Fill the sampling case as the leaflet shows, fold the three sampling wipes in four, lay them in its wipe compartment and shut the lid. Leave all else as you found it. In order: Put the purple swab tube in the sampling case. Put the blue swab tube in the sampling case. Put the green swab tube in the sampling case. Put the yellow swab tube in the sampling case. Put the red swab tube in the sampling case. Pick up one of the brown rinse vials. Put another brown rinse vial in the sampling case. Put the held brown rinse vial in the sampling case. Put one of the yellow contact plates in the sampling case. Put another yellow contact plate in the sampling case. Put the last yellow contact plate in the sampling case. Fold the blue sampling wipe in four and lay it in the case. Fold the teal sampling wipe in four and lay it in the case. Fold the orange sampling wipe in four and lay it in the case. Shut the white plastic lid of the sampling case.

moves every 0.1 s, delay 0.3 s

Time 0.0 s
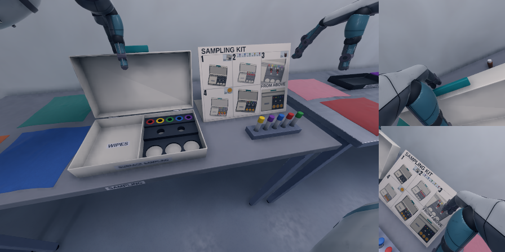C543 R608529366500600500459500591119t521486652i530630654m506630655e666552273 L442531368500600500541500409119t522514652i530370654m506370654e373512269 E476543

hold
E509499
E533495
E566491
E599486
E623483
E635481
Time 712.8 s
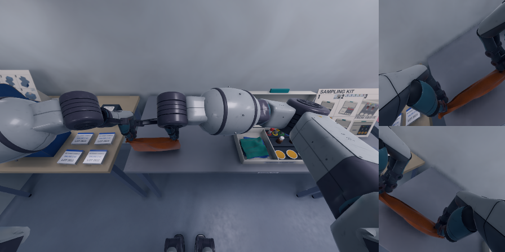C550 R483613333501599487495513599000t521554653i532562655m507559653e597574326 L435614332500599486499486401000t521452654i531437655m506440654e332553258 E500550

R524480497497501500500 L524480497497500501500
R527486497497500500500 L527485497497501500500e515500533
R529489497497500500500t501498501i498502500m499505501 L529489497497501500500e517500535
R530492497 L530492497e520503536
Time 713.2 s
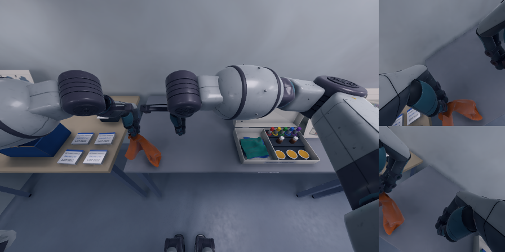C550 R492603331500598481497519598000t521554653i532562655m507559653e607560325 L444604331500598481499481402000t521452654i531437655m506440654e337553270 E500550

R530497497498500499500 L531497497498500500500e521506536
R530498498t501503499i499497498m500502500 L531498498e523506535
R531500498t501505498i500496498m500500499 L531500498e524506534
R531500498499500500500t501504499m500499500 L532499498499501500500
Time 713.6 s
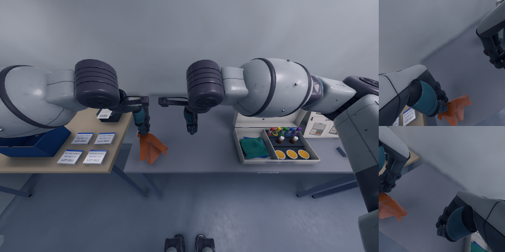C550 R505600329501598479497521598000t520551654i530566655m506563654e620557318 L457600329500598478498478402000t521452654i531437655m506440654e344554285 E500550

R531500497t501502499i500497499 L532500497
R531500497i500498499m500499500 L531501497
R531500497499500500500t501501500i500498500 L531500498
R531500497t501502500 L531500498
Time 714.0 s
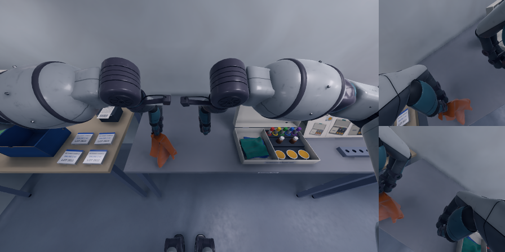C550 R518600328501597478496522597000t520552653i530565655m506564654e633556307 L470600328499597477497477403000t521452654i531437655m506440654e356557299 E500550

R531501498t501502499i500498499 L531500497499501500500e530502527
R530500498499501500500t501501499i500498499 L530500497e530501525
R527500498 L527500498e527500522
R522500498t501503499 L522501498e522493518
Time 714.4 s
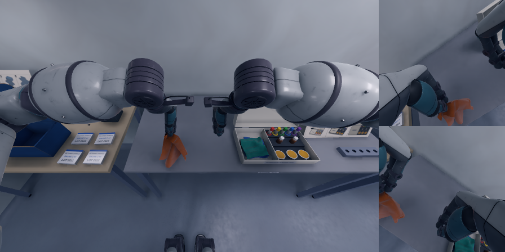C550 R532600327501597477496523597000t520552653i530565655m506563654e646555293 L484600327499597477497476403000t521452654i531437655m506440654e369559312 E500550

R515500498i499497499 L515500498e514487512
R508500499 L509499499e507487507
R503501500 Le503493503
hold
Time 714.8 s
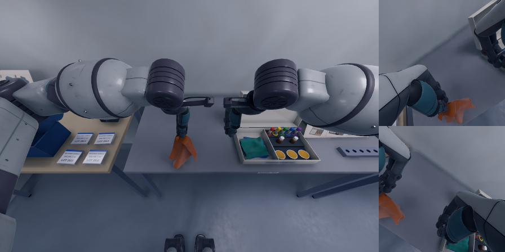C550 R542600326500597476497524597000t520551653i531565655m506563654e653553282 L494600326499597476497476403000t521452654i531437655m506440654e378557320 E500550

Ri500498499
R500499500
hold
hold
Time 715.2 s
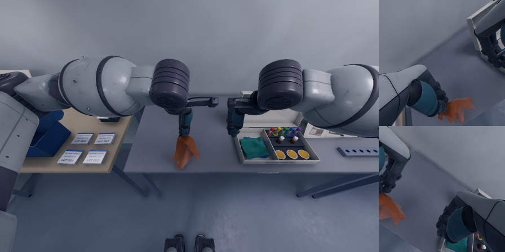C550 R543600326501597476497524597000t520551653i530565655m506563654e654553281 L495600325499597476497476403000t521452654i531437655m506440654e380555320 E500550

hold
hold
hold
hold
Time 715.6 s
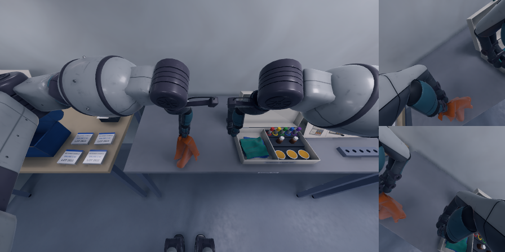C550 R543600326501597476497524597000t520552653i530565655m506563654e654553281 L495600325499597476497476403000t521452654i531437655m506440654e379555320 E500550

Rt501502499
hold
hold
hold
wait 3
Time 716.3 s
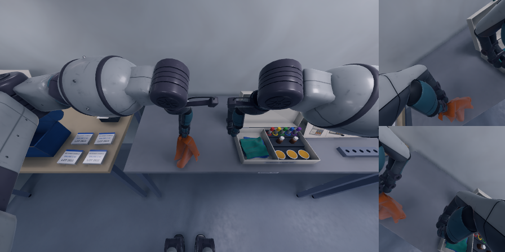C550 R543600326501597476497524597000t520551652i530565655m506563654e654553281 L495600325499597476497476403000t521452654i531437655m506440654e379555320 E500550

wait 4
Ri500499500
hold
hold
hold
Ri500498499
hold
hold
